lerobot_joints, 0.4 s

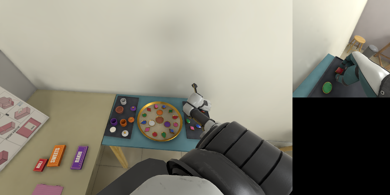R joints -7 41 66 0 -67 133, 268 -678 801, 28 -19 -94, -56 -83 0, 13, tips 15 27 124, 15 67 125, 7 43 75, -10 40 66, -21 39 59. Torso joints 449. Base. Head -36 50. Camera 52 -51 1547, 52 -37 -77, -58 -81 0
{"j1.pos": -7.4, "j2.pos": 40.7, "j3.pos": 65.9, "j4.pos": -0.3, "j5.pos": -66.8, "j6.pos": 133.4, "grip.pos": 14, "thumb_x.pos": 15.1, "thumb_y.pos": 27.0, "thumb_z.pos": 124.3, "index_x.pos": 14.7, "index_y.pos": 66.7, "index_z.pos": 125.5, "middle_x.pos": 6.5, "middle_y.pos": 43.4, "middle_z.pos": 74.7, "ring_x.pos": -10.1, "ring_y.pos": 40.2, "ring_z.pos": 66.0, "little_x.pos": -21.0, "little_y.pos": 39.1, "little_z.pos": 59.5, "t1.pos": 448.9, "forward.pos": 0.0, "left.pos": 0.0, "turn_left.pos": 0.0, "pan.pos": -35.7, "tilt.pos": 50.0}

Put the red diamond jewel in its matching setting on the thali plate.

{"j1.pos": -7.4, "j2.pos": 40.6, "j3.pos": 65.9, "j4.pos": -0.4, "j5.pos": -66.7, "j6.pos": 133.4, "grip.pos": 6, "thumb_x.pos": 15.2, "thumb_y.pos": 30.2, "thumb_z.pos": 123.4, "index_x.pos": 15.3, "index_y.pos": 59.8, "index_z.pos": 125.6, "middle_x.pos": 6.5, "middle_y.pos": 43.4, "middle_z.pos": 74.8, "ring_x.pos": -10.2, "ring_y.pos": 39.5, "ring_z.pos": 66.0, "little_x.pos": -20.8, "little_y.pos": 39.2, "little_z.pos": 58.7, "t1.pos": 448.9, "forward.pos": 0.1, "left.pos": 0.1, "turn_left.pos": 0.0, "pan.pos": -35.7, "tilt.pos": 50.0}
